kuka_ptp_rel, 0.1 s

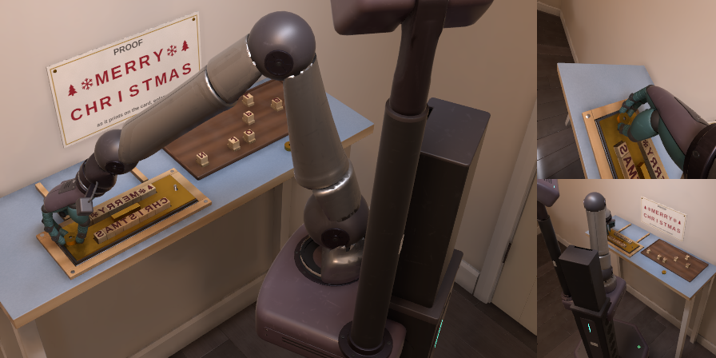R joints -19 18 1 112 -9 14 12, 517 177 34, -1 0 -100, 96 28 -1, 17, tips 14 31 124, 24 62 125, 6 63 125, -10 42 57, -22 42 51. Torso joints 567. Base. Camera -205 874 1013, 31 -68 -66, -90 -43 2

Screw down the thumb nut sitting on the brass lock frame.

PTP_REL {A1 -6.24, A2 0.80, A3 -5.48, A4 -0.44, A5 -5.44, A6 2.48, A7 12.09}
GRIP(1.8)
